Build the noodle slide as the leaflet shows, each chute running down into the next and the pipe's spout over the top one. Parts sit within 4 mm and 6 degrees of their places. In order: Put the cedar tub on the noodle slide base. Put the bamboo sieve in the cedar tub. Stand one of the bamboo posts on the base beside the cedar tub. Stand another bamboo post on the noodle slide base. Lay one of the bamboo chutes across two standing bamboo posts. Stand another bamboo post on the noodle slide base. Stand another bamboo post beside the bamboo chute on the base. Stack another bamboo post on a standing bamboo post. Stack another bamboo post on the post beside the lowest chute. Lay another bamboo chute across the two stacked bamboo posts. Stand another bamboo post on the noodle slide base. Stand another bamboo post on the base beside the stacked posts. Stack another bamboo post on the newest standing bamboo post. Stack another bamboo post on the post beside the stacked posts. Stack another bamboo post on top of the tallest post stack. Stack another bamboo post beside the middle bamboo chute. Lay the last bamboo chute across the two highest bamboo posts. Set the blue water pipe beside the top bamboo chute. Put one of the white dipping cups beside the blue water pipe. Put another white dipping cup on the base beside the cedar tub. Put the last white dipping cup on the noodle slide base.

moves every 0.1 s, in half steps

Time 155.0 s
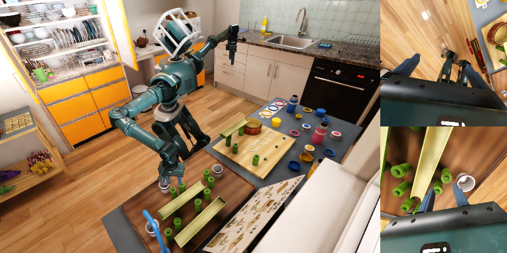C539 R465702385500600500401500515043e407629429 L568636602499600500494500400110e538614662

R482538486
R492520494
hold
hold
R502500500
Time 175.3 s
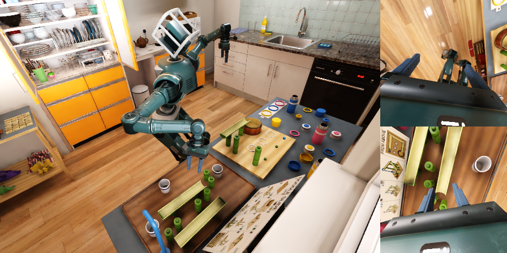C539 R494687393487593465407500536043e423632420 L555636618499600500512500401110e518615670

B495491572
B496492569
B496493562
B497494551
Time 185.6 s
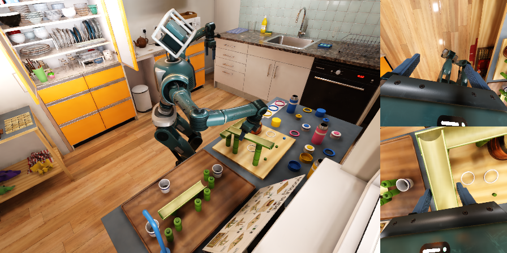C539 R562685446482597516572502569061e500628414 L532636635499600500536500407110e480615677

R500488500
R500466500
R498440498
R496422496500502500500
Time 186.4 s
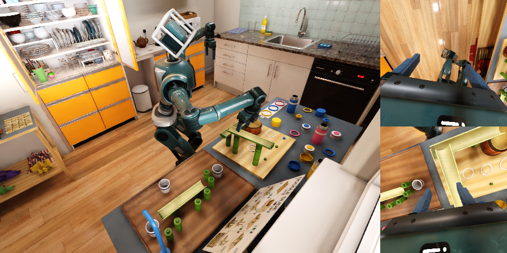C539 R555665439486597520582500558061e492625412 L532636635499600500536500407110e480615677

R443518447504534502500
R441540447506534504500
R439552445506536506500
R441554445506536504500
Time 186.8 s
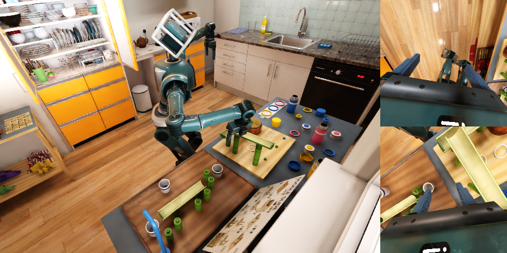C539 R542673428489596527594501535061e476629409 L532636635499600500536500407110e480615677

R441554443504538502483
R439556443504538502500
R441556445506536500500e426516511
R441556443506536500500
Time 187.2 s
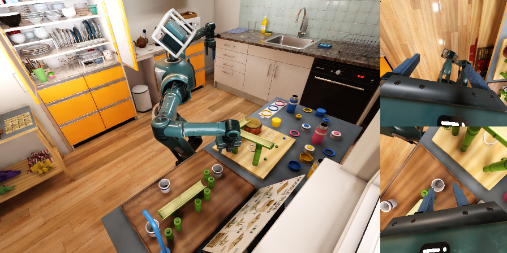C539 R530685416497594533600500509044e459632410 L532636635499600500536500407110e480615677

R441554443504536500500
R441554443504538500500
R443554443504536498500
R445554443504534498500e458514515
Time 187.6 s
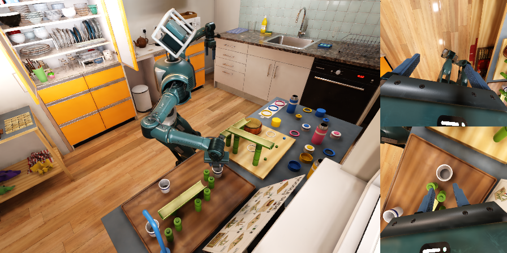C539 R517696404506593535598500482044e446633413 L532636635499600500536500407110e480615677

R455552455504528500500
R472550472502520500500
R486538486500510500500
R496518494
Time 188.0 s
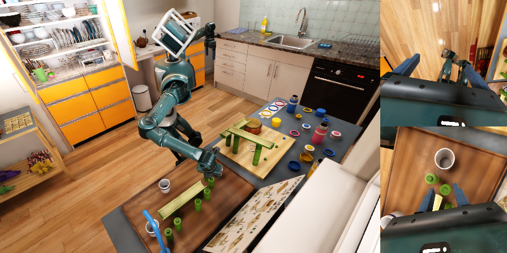C539 R511705399511593536595500470044e442635415 L532636635499600500536500407110e480615677

hold
hold
hold
R502516502
R502534502
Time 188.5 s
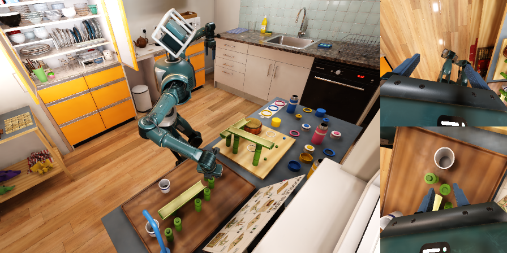C539 R512706399511593535595500470044e443635415 L532636635499600500536500407110e480615677

R500560500e516510494
R500574500e520514494
R500556500
R502526500
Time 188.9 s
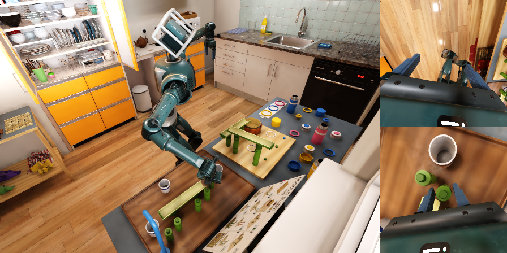C539 R512719399511593536596500471044e446637414 L532635635499600500536500407110e480615677

R500508500
hold
hold
R500500498500500500480
hold
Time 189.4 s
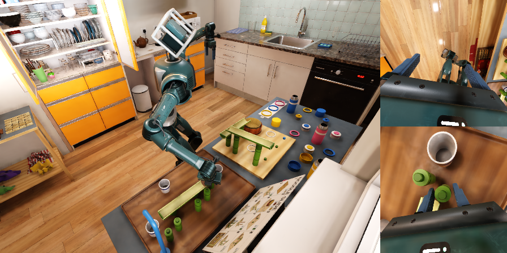C539 R512720399511593535596500470044e447637413 L532636635499600500536500407110e480615677

R500500500
hold
hold
hold
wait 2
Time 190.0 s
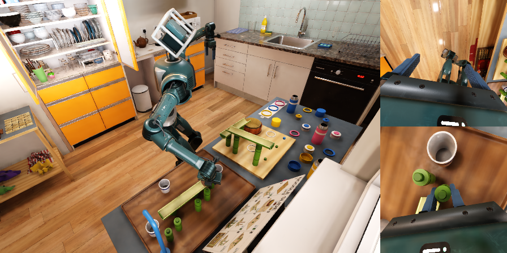C539 R512720399511593536596500471031e447637413 L532636635499600500536500407110e480615677

R500476500
R500448500
R504426504500502500500
R514416510e482492506
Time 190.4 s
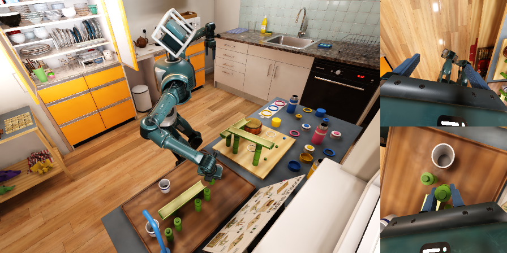C539 R512709399511593535595500470031e444635414 L532636635499600500536500407110e480615677

R538420522502506500500e500500500
R560430535502510500500
R575434543500512500500
R579438547500514502500
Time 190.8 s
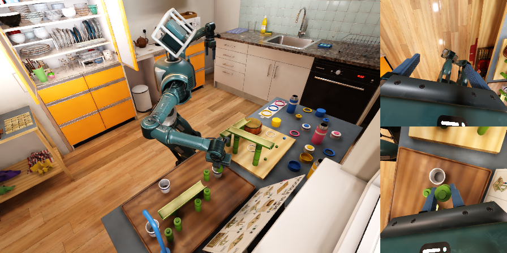C539 R523696405514593535593500464031e446634413 L532636635499600500536500407110e480615677

R581436549500514500500
R581436549502514500500e548496487
R579436547500514500500e558498487
R581436547500514500500
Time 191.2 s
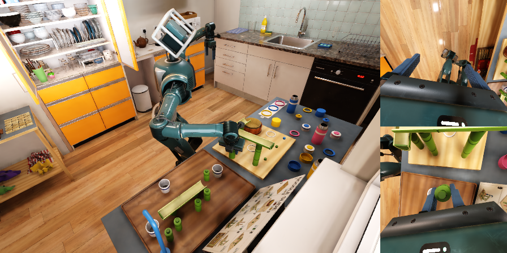C539 R542680416517593533588500453031e457633410 L532636635499600500536500407110e480615677

R581436547500514500500
R581438547502514500500
R583444547502514500500
R587452549500514500500
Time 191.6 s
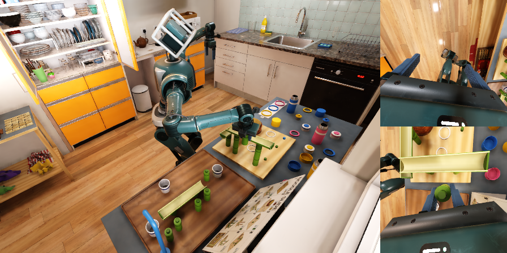C539 R560668427520593531583501444031e472629409 L532636635499600500536500407110e480615677

R593468553500516498500
R595486555500518498500
R597498555500518500500
R597504555500516500500e588478525
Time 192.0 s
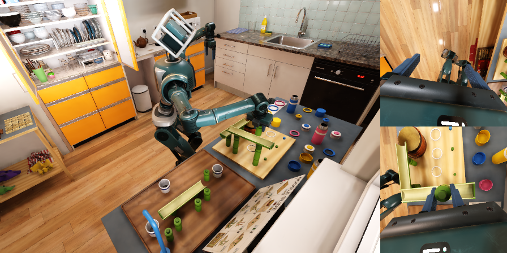C539 R580665438524593529576501435031e491626411 L532636635499600500536500407110e480615677

R589520553500514500500
R581538545500514498500
R576560541500514498500
R576572541500514498500
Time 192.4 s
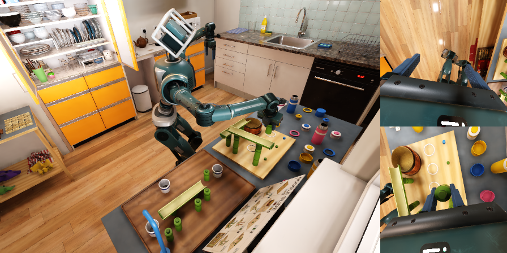C539 R597675448527593526569500427031e507624418 L532636635499600500536500407110e480615677

R574578541500512500500
R574578541500512500500
R574578539500514500500
R572578539498514498500
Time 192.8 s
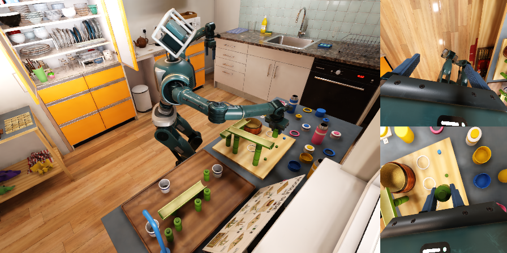C539 R611689456528593524563501422031e522629427 L532636635499600500536500407110e480615677

R562578533498512498500
R548576527500508500500
R530572514500504500500
R514560504
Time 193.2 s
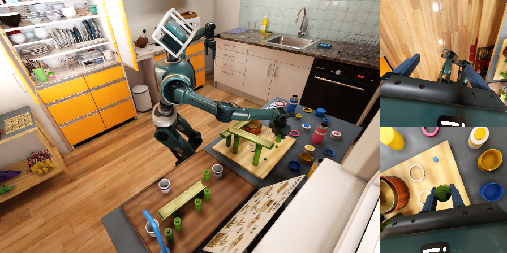C539 R621706462530593522558500418031e532636438 L532636635499600500536500407110e480615677

R504536498
hold
hold
hold
R500500498500502500500
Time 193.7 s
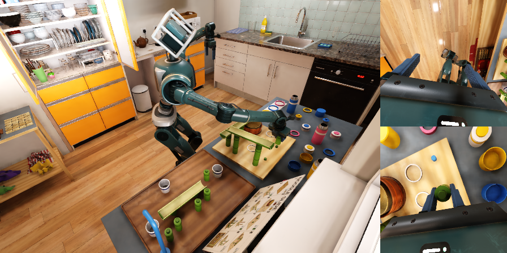C539 R621709462530593522558500419031e533639440 L532636635499600500536500407110e480615677

R500502498
R498514498
R496526498
R498528498
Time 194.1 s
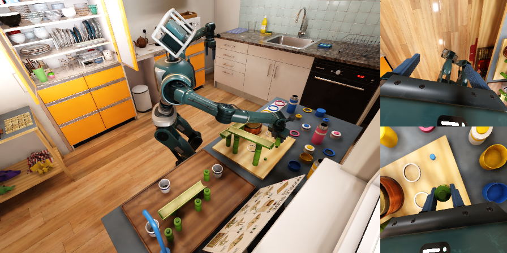C539 R621712462530593521557500418031e533640440 L532636635499600500536500407110e480615677

R500520498
R500518500
R500516500
R500516498
